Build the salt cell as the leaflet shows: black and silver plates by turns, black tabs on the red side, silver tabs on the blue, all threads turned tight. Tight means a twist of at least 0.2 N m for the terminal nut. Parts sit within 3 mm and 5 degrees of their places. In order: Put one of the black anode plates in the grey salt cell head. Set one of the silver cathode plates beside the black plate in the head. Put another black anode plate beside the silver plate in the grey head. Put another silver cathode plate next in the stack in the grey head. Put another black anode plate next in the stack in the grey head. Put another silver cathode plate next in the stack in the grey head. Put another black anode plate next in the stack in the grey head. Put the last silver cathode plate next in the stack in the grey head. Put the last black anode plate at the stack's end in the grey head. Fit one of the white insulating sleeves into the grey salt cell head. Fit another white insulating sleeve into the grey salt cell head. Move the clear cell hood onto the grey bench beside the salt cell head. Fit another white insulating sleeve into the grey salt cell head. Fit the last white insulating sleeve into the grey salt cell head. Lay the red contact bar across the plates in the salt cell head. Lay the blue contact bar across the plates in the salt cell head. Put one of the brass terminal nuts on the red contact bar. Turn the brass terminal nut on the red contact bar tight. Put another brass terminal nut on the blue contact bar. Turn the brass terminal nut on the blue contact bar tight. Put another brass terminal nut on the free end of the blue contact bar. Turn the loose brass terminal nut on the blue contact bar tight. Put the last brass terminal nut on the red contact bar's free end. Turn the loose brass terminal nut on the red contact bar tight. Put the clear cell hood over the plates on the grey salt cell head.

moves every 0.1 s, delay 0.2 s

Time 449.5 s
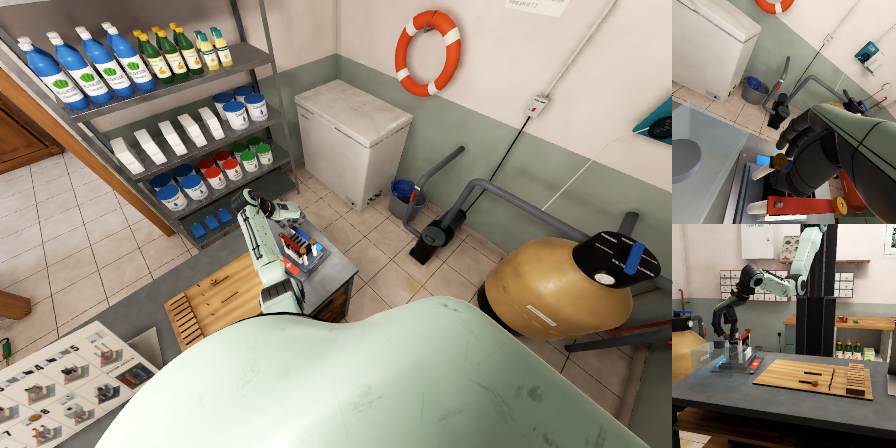C555 R448698383500600500588500548032t518531649i531582649m508581650r487548579e462651288

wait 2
R500484500500499500500t500497500i500502500m500503500
R497470499500497500500t500496500i500504500m500504500
R487472492499495500500
R475483484499493499500
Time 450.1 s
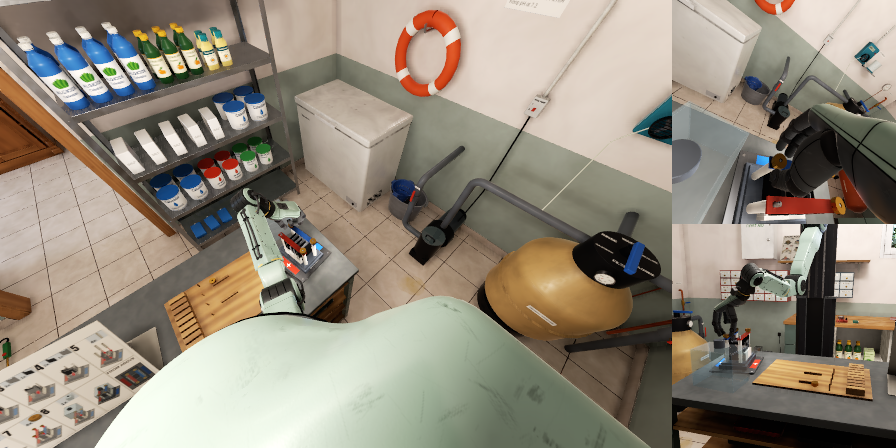C555 R448696383500600501587500549032t519531649i531582650m509581650r487549580e462651288

R465499479500491499500
R460513477500490500500
R459519476500490500500
R459518476500490500500
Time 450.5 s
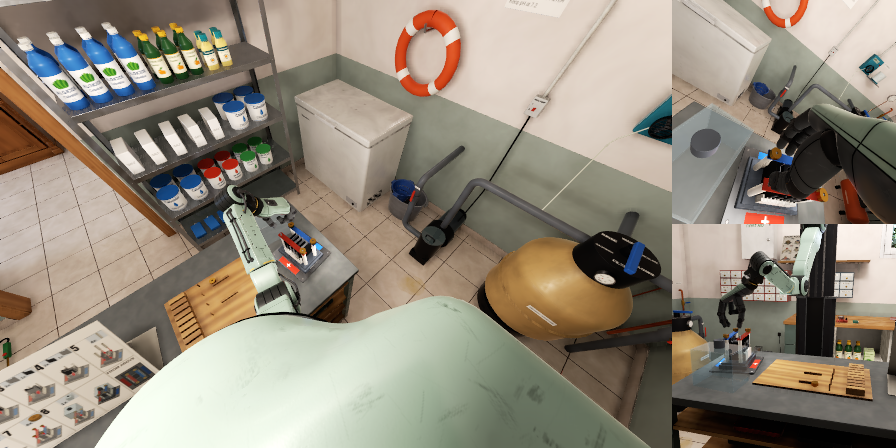C555 R436689376500600500581499559039t519527649i531585650m509585650r487549580e458653283

R460519475499490501500
R460519475499490501500
R459519476500490501500
R459518476500490500500
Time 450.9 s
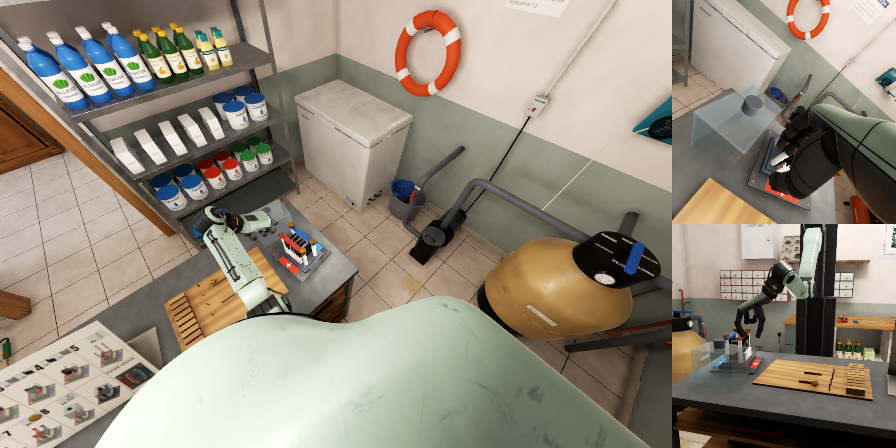C555 R418698365501600500571500571039t519527649i531586650m509585650r487549580e454655275

R459518476500490500500
R459518476500490501500
R460519475499490501500
R460518476499490501500
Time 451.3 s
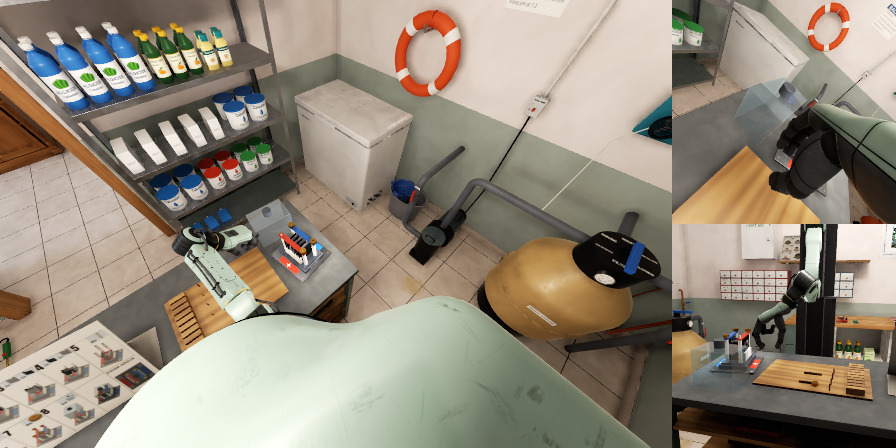C555 R400706355501600500559499581039t519527649i531586650m509585650r487549580e449655270

R460518477500491501500
R461517477500491501500
R464516478500491501500
R467514480500492501500
